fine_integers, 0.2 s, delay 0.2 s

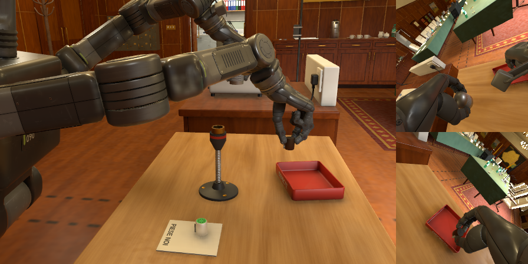R 689 13 930, 0 0 -100, 98 22 0, 14, tips 15 31 124, 25 60 126, 6 60 125, -10 43 56, -22 42 51. L 579 180 1053, 0 0 -100, -93 -36 0, 29, tips 15 -24 124, 24 -68 125, 7 -69 125, -10 -43 56, -22 -42 51. Base. Camera 486 -734 1187, -2 95 -30, 100 1 -3
68851,1270,92995,-19658,-24482,39,1388,1505,3131,12441,2457,6034,12590,558,6004,12527,-998,4254,5605,-2204,4197,5080,57921,17979,105295,-25946,17697,21,2938,1493,-2417,12410,2449,-6809,12540,655,-6899,12549,-966,-4290,5583,-2180,-4197,5088,0,0,0

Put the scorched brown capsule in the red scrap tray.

72860,1674,88285,-20198,-24133,-37,5,1700,4581,12034,2269,5153,12308,547,5458,12301,-1008,4268,5598,-2167,4206,5082,57933,17980,105289,-25947,17702,23,1452,1792,-5423,11319,2190,-5228,12049,602,-5392,11950,-1016,-4247,5595,-2117,-4114,5154,-8,10,3
